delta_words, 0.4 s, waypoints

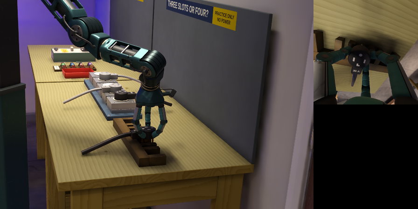R 0 507 1349, 3 100 -7, 10 -7 -99, 41, tips 0 -47 152, 16 9 151, -19 11 152. Base. Camera 568, 1 29 96, 100 -5 0

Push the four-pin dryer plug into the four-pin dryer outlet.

R left 1 up 35 tipaway 0 close 15t500538486i464479470m538478469 B500500500
